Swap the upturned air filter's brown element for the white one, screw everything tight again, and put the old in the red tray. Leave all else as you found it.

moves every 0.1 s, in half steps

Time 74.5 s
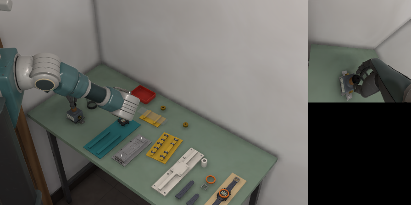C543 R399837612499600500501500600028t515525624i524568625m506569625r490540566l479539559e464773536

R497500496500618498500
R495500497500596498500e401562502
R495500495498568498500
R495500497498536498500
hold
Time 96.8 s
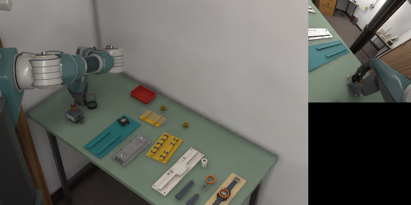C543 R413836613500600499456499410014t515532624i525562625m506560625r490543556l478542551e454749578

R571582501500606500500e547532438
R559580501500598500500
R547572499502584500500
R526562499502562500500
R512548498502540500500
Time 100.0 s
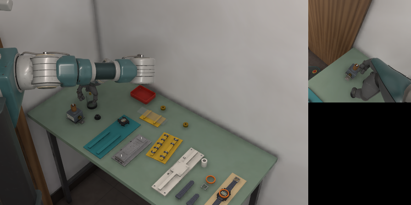C543 R419826606490598482412500548050t515514624i523579625m506579625r490541563l478539558e484735545

R471426467486564511500r500500502l500500501
R474432470488558512500
R476440472490552512500r500499501
R477446474492548512500r500499501
R477448474492548512500
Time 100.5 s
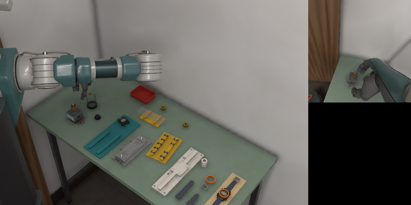C543 R412807598470594484451499587050t515514624i523579625m506579625r490541566l478539559e490724535

R478456478494548511500
R481470483496548511500
R481482487496548511500
R482492491496550513500e501512486
R484518501499558514500e495544493
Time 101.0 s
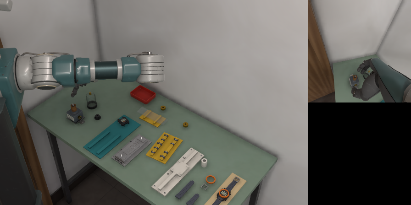C543 R407800595457590495490500599050t515514624i523579625m506579625r490540566l478539559e491722530

R484548511501568518500
R484572521504574520500
R483584528506574519500
R483592528507572517500
R483594528509572515500e427642491
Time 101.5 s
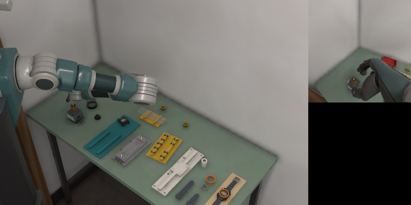C543 R403817602450582527548500588050t515514624i523579625m506579625r490540566l478539559e483750530

R483596528510572512500e410640488
R480594526512572512500e398632487
R482588522512566510500e394614487
R483574519512558508500e399590491
R487554517509542504500
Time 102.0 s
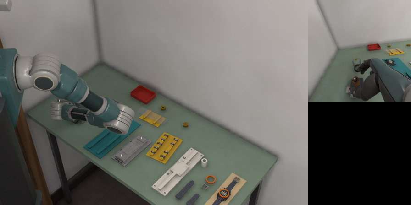C543 R400838609467573560588500548050t515514624i523579625m506579625r490540566l478539559e459780527

R490534510504526501500
R494516503502512500500
hold
hold
hold
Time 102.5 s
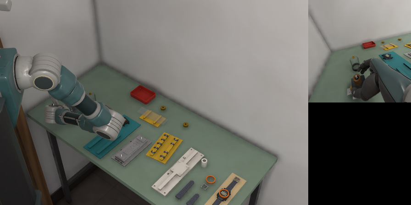C543 R399842611474571566593500537050t515514624i523579625m506579625r490540566l478539559e452785526

R498500498
Rt500505500i500495500m500496500
R498502498
R496502499t500510500i500491500m500491500
Rt500511500i500488500m500489500
R498500498t500510500i500488500m500489500
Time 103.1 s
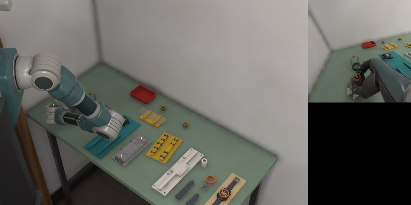C543 R399843611474571566593500537035t515522624i523571625m506572625r490540566l478539559e451785526

Rt500510500i500494500
Rt500503500i500495500m500496500
Rt500500499i500497499m500499500
Rt500505498i499495498m500498499r500500499l501500499
Rt501511497i499494498m500496498r500500497l501500497
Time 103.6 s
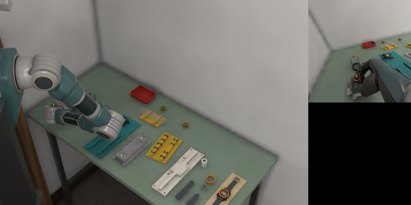C543 R399843611474571566593500537020t515528624i524563625m506563625r490540566l479539559e451785526

R498494498t501512497i499494498m500496498
R497488496t501512497i499493498m500495498r500500497l501500497
R498476498i499492498r500500497
R500466498l500500498
R500458498r500500497l500500498
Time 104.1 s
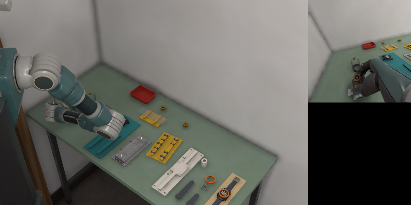C543 R399840611474571565593500537018t515530624i524562625m507563625r490540561l479539555e452784526

R499456496e515488505
R498460498r500501497l500501498
R498470498
R498482498
Rt502511497r499501499l500501499
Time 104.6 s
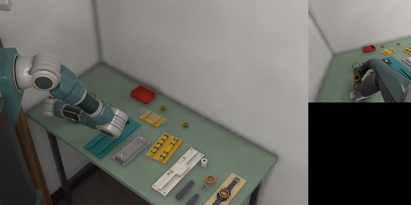C543 R399831611474571565593500537018t515530624i524562626m507563625r490541558l479540553e455782527

hold
hold
Rr500501499l500501499
R500498498
R502492498500502500500
R508486499
